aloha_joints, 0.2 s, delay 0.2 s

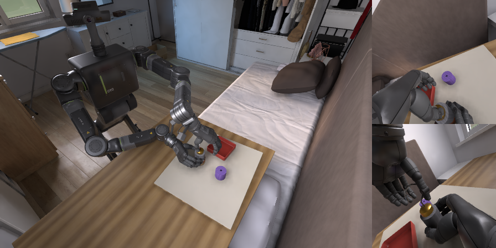R joints 55 10 -74 80 -20 -62 154, 638 60 56, 67 63 -40, 70 -71 7, 38, tips 17 19 124, 21 72 125, 5 73 125, -12 73 121, -28 68 109. L joints 89 3 -80 51 44 -87 79, 672 59 124, -1 0 -100, -84 -54 1, 57, tips 13 -10 124, 21 -82 125, 4 -83 125, -12 -83 122, -28 -85 110. Torso joints 268. Base. Camera 995 -365 779, -53 51 -68, 72 70 -4
[1.546, 0.055, -1.399, 0.884, 0.768, -1.525, 1.380, 0.60, 0.013, -0.010, 0.124, 0.021, -0.082, 0.125, 0.004, -0.083, 0.125, -0.012, -0.083, 0.122, -0.028, -0.085, 0.110, 0.959, 0.167, -1.300, 1.389, -0.357, -1.075, 2.682, 0.39, 0.017, 0.019, 0.124, 0.021, 0.072, 0.125, 0.005, 0.073, 0.125, -0.012, 0.073, 0.121, -0.028, 0.068, 0.109, 0.268, 0.000, 0.000, 0.000]

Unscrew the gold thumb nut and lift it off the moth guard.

[1.530, 0.174, -1.371, 0.959, 0.795, -1.394, 1.178, 0.59, 0.016, -0.011, 0.124, 0.021, -0.082, 0.125, 0.004, -0.083, 0.125, -0.012, -0.083, 0.122, -0.028, -0.085, 0.110, 0.954, 0.166, -1.302, 1.384, -0.354, -1.075, 2.684, 0.24, 0.016, 0.048, 0.116, 0.021, 0.055, 0.121, 0.004, 0.063, 0.122, -0.012, 0.069, 0.120, -0.028, 0.068, 0.109, 0.268, 0.000, 0.000, 0.000]
